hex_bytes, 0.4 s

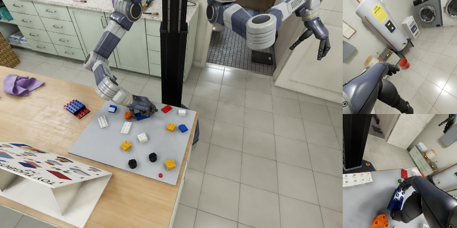R -122 673 571, 0 100 0, 93 0 37, 58, tips 15 11 124, 24 84 125, 6 84 125, -10 40 64, -21 39 58. L 604 441 747, 0 100 0, -76 0 65, 96, tips 15 12 123, 21 -106 124, 4 -106 125, -13 -107 122, -28 -104 102. Base. Camera 702, 2 76 65, 100 -2 0

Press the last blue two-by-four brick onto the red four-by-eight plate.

83D7A96877FE7EA8C88D47FE8067F38017E27F280A7E47F28017FF7CC7FC8027DD800800800800800800000800800800800800800800800800800800800800800800800800800
